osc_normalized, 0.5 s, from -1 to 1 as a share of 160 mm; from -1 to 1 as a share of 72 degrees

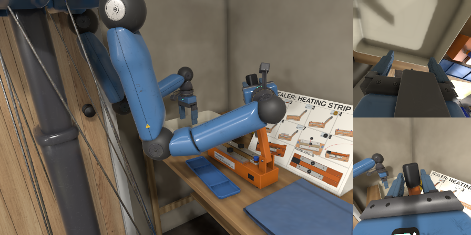R 488 -265 1143, 60 80 7, 78 -60 17, 44. L 478 134 913, 0 0 -100, 0 -100 0, 94. Base. Camera -166 -844 1347, 48 81 -34, 84 -53 -8

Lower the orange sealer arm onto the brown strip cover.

[0.034, 0.533, -0.273, -0.289, 0.017, 0.004, 0.14, 0.000, 0.000, 0.000, 0.000, 0.000, 0.000, -1.00, 0.000, 0.000, 0.000]
